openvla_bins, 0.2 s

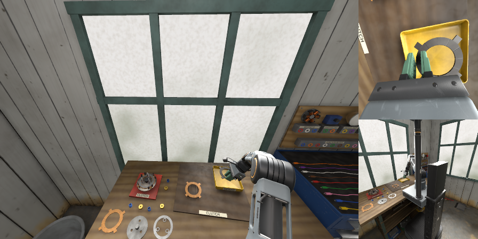R 318 372 775, -50 74 45, 12 -46 88, 15. Base. Camera 771, 0 -89 -46

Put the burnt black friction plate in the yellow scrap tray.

130 136 133 128 128 128 0 128 128 128
